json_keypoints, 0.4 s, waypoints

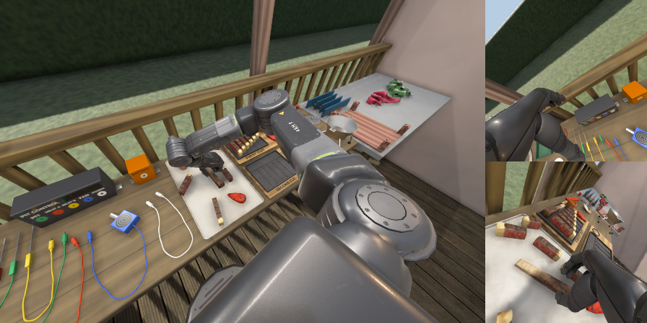R 470 -243 55, 0 0 -100, 1 -100 0, 33, tips 15 23 125, 24 71 125, 6 71 125, -10 40 66, -22 39 60. L 559 234 441, 0 0 -100, -100 0 0, 96, tips 15 12 123, 21 -106 124, 4 -106 125, -13 -107 122, -28 -104 102. Base. Head -41 47. Camera 76 -52 612, 48 -45 -76, -65 -76 3
{"right": {"points": [470.4, -242.7, 175.2, 470.3, -216.2, 55.2, 470.6, -269.0, 55.1], "thumb": [15.1, 23.0, 124.5], "index": [23.6, 70.8, 125.4], "middle": [6.5, 70.6, 125.3], "ring": [-9.8, 40.0, 66.3], "little": [-21.6, 39.2, 59.7]}, "left": {"points": [559.2, 234.4, 561.2, 500.9, 234.1, 441.4, 616.9, 234.2, 441.1], "thumb": [15.1, 12.0, 123.1], "index": [21.1, -105.7, 124.2], "middle": [4.0, -106.2, 125.3], "ring": [-12.5, -106.9, 121.5], "little": [-28.1, -104.4, 102.2]}, "base": [0.0, 0.0, 0.000], "head": [-0.714, 0.821]}

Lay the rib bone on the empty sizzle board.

{"right": {"points": [470.5, -243.0, 143.8, 470.5, -216.3, 23.9, 470.9, -269.4, 23.8], "thumb": [15.3, 23.0, 124.6], "index": [23.7, 70.3, 124.6], "middle": [6.5, 70.8, 125.4], "ring": [-9.9, 40.0, 65.5], "little": [-21.5, 39.3, 59.8]}, "left": {"points": [559.5, 234.4, 561.1, 501.1, 234.2, 441.3, 617.1, 234.2, 440.9]}, "base": [-0.2, -0.2, 0.000], "head": [-0.712, 0.821]}
